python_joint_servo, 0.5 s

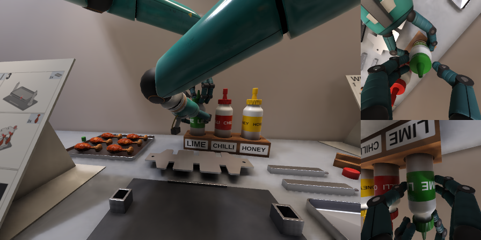R joints 119 -11 -97 53 41 -72 15, 571 270 106, 89 8 -46, -8 100 2, 50, tips 0 -34 145, 12 34 146, -12 34 147. L joints 124 63 -103 73 -64 84 91, 582 270 182, 0 0 -100, 49 87 0, 47, tips 0 32 145, 12 -32 146, -12 -31 146. Torso joints 445. Base. Head 37 11. Camera 180 56 191, 79 59 -19, 60 -80 0
right.servo_j([2.074, -0.188, -1.693, 0.928, 0.718, -1.260, 0.257])
right.gripper.move(0.050)
right.move_thumb(0.000, -0.034, 0.145)
right.move_index(0.012, 0.034, 0.146)
right.move_middle(-0.012, 0.034, 0.147)
left.servo_j([2.164, 1.108, -1.800, 1.275, -1.122, 1.474, 1.588])
left.gripper.move(0.047)
left.move_thumb(0.000, 0.032, 0.145)
left.move_index(0.012, -0.032, 0.146)
left.move_middle(-0.012, -0.031, 0.146)
torso.move(0.445)
base.move(0.000, 0.000, 0.000)
head.move(0.640, 0.191)

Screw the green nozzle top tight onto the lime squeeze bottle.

right.gripper.move(0.036)
right.move_thumb(0.000, -0.018, 0.141)
right.move_index(0.012, 0.021, 0.144)
right.move_middle(-0.012, 0.020, 0.144)
left.servo_j([2.178, 1.106, -1.825, 1.276, -1.109, 1.464, 1.896])
left.move_thumb(0.000, 0.033, 0.145)
left.move_index(0.012, -0.031, 0.146)
